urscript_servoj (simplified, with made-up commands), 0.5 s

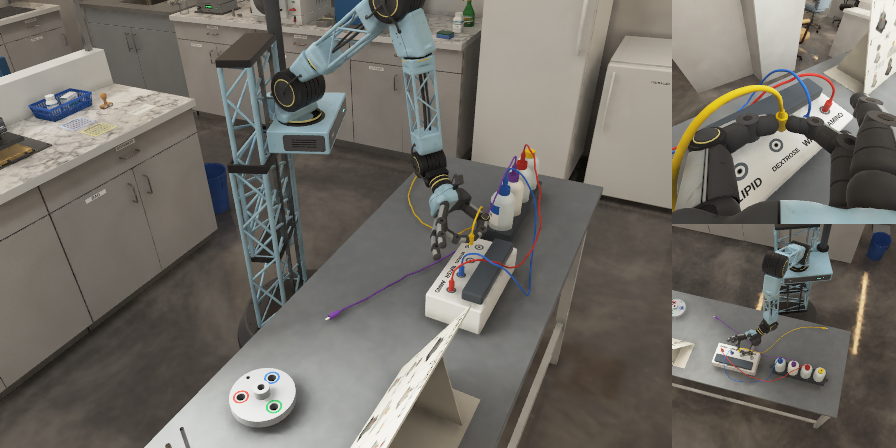R joints 30 47 1 126 35 -59 83, 617 -461 156, 44 -80 -41, -87 -49 2, 7, tips 0 -19 158, 30 95 177, 0 11 161, -30 94 177. Torso joints 629. Base. Camera 534 -1726 1039, -18 82 -55, 98 18 -6
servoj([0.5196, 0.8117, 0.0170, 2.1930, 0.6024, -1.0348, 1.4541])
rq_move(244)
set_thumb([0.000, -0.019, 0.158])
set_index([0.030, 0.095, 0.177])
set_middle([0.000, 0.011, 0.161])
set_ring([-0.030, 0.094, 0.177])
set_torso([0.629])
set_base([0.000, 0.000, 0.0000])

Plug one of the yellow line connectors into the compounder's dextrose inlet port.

servoj([0.5092, 0.8826, 0.0316, 2.1555, 0.6317, -1.0923, 1.4996])
rq_move(255)
set_thumb([0.000, -0.004, 0.149])
set_index([0.030, 0.087, 0.179])
set_middle([0.000, -0.013, 0.144])
set_ring([-0.030, 0.088, 0.179])
set_base([0.000, 0.000, -0.0002])
